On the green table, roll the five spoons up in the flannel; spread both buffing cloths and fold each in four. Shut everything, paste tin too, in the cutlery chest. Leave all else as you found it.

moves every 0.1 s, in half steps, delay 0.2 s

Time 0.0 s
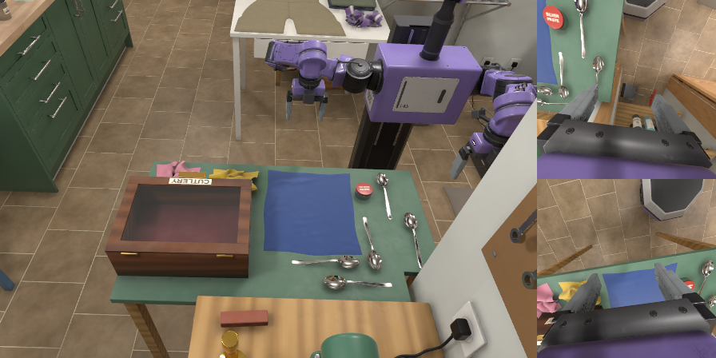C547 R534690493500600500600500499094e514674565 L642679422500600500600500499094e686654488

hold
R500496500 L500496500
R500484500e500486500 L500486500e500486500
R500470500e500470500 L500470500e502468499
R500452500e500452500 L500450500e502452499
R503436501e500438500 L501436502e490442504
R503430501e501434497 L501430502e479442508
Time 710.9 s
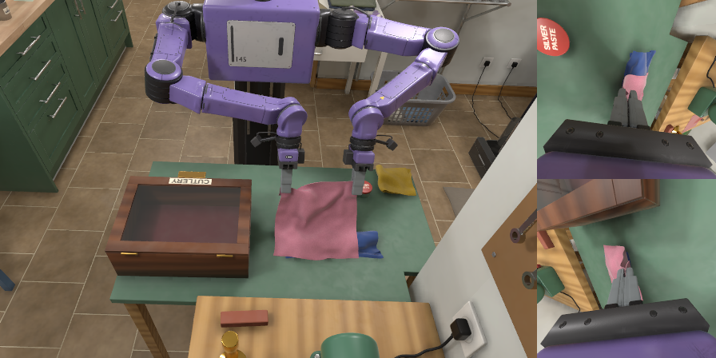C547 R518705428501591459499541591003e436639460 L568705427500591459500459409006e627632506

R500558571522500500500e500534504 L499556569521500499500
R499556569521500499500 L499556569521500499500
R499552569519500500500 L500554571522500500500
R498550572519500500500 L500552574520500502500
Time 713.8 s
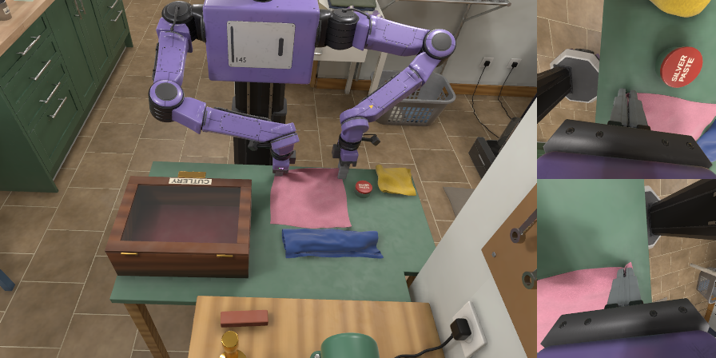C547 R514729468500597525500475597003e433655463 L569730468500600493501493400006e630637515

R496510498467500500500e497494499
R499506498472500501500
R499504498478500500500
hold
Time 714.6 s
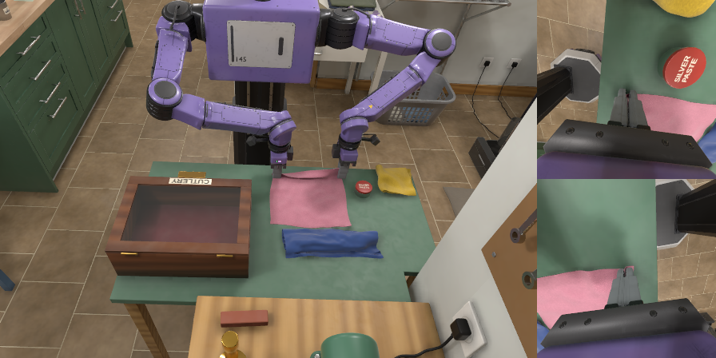C547 R514731467501600501500499600003e433654463 L569730468500600493500493400006e630636515

hold
hold
R498502501
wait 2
R497502499
R498502501499500503509
R498502504
R499502510500500500505
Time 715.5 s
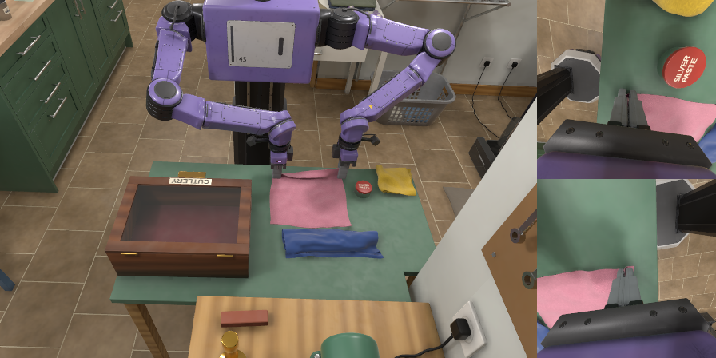C547 R514732467500600500500500600012e433654463 L569730468500600493500493400006e630636515

R499502513500500500500
R499500513500500500505
hold
R500502507500500500505
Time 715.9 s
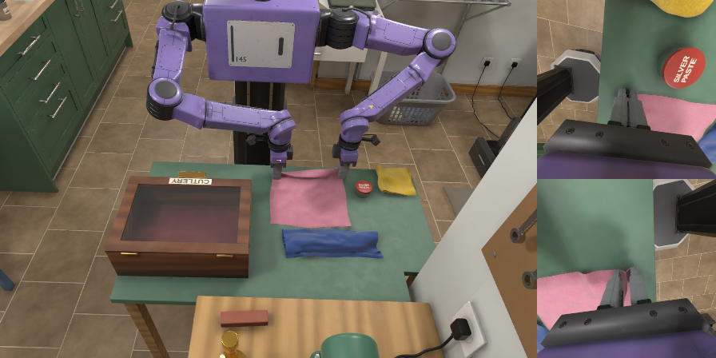C547 R514732469500600500500500600022e433653463 L569730468500600493500493400006e630636515

R500502507
R500502507500500500505
R500502507
R500502507500500500505
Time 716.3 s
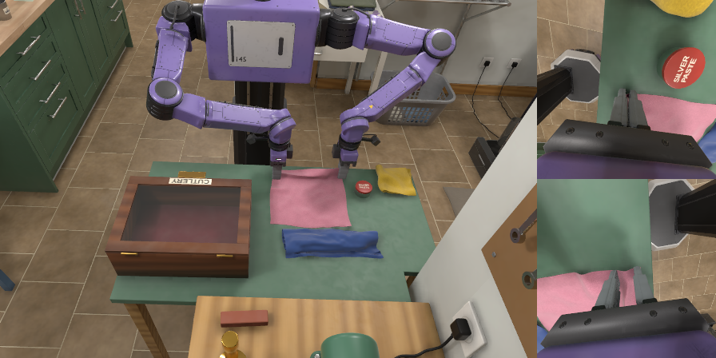C547 R514732470500600500500500600032e433653463 L569730468500600493500493400006e630636515

R500502507
R500502507500500500505
R500502507
R500502507
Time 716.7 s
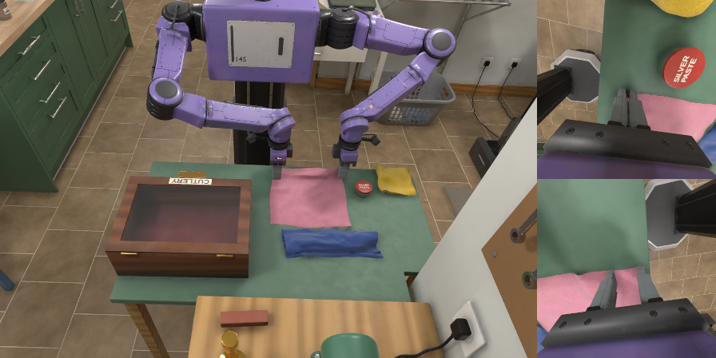C547 R514732471500600500500500600041e433653463 L569730468500600493500493400006e630636515

hold
hold
hold
hold
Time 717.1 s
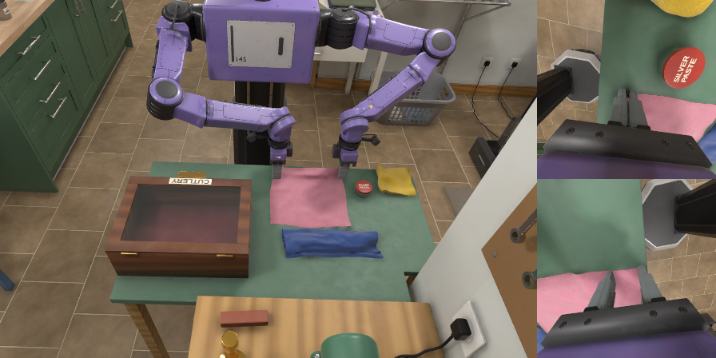C547 R514732472500600500500500600041e433653463 L569730468500600493500493400006e630636515

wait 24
R498500501 L498500504502500499500
R498498501501498502500 L498500508502498499522
R500494500 L496500517504498500500
R500488500501498502503 L496498524507498500528
R500482500 L497498528510500501500
R500480500 L497498528512500500500
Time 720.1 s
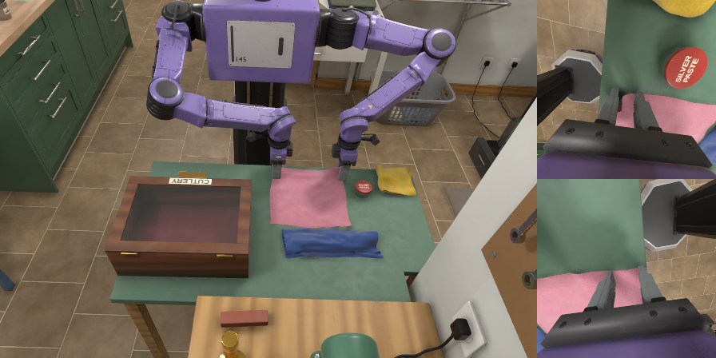C547 R513731472500600500499500600041e434652463 L569730469500600494501494400042e630636515

R500478500 L496496519
R500478500 L493494512
R500480500 L493486504
R500482500e494496499 L494480502
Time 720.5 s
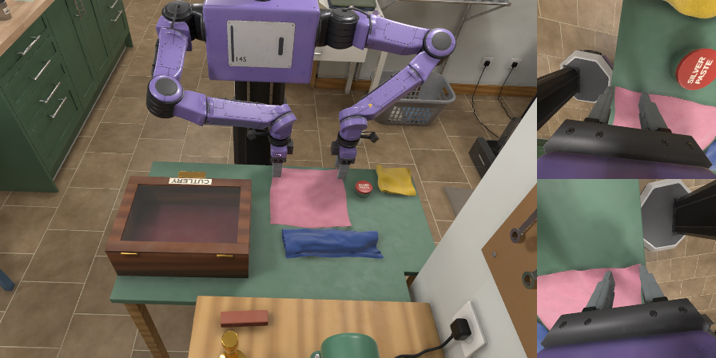C547 R514728472499600500499500600044e434650462 L568730473500600499501499400046e630636515

R500484500 L494474502
R500484500 L496472500
R501488502 L496474500
R500490500 L497478499
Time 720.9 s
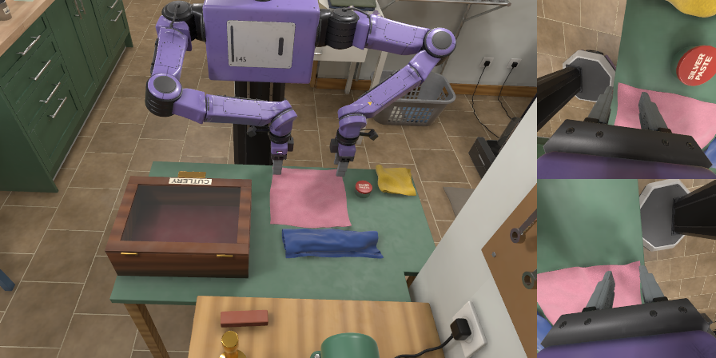C547 R514725472499600500499500600044e433649462 L567727474500600500501500400046e630636516

L497486499
hold
R500498500
hold
